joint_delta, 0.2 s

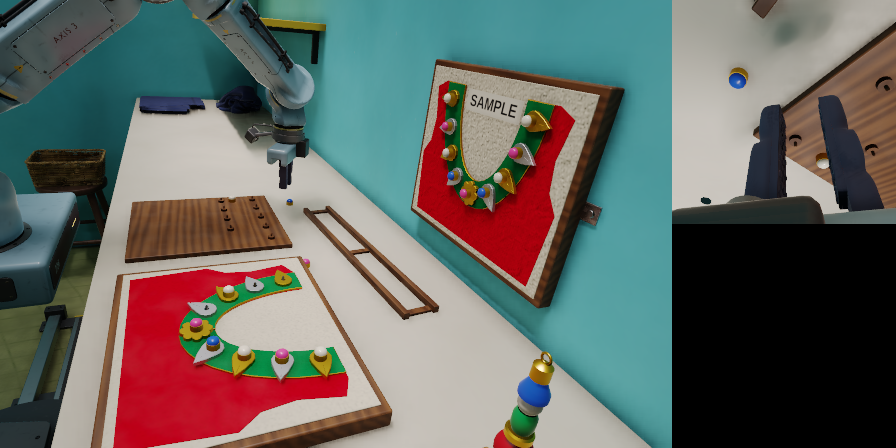R joints 8 45 24 92 -37 56 43, 618 74 75, 1 0 -100, -54 -84 -1, 20. Torso joints 480. Base. Camera 370 -805 385, 36 84 -41, 93 -36 8

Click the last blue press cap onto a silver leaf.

R457531492448497520515500 B500500500
